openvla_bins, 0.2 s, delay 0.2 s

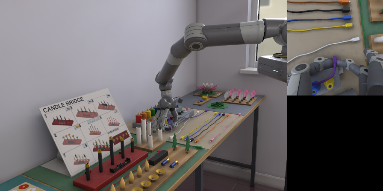R 146 178 1600, 11 98 -14, -72 -2 -70, 7, tips 0 -17 157, 30 95 176, 0 13 159, -30 94 176. Base. Camera 570, -4 -97 -23

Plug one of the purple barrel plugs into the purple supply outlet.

128 128 128 128 128 128 0 128 128 128 128 128 128 128 128 128 128 128 128 128 128 128
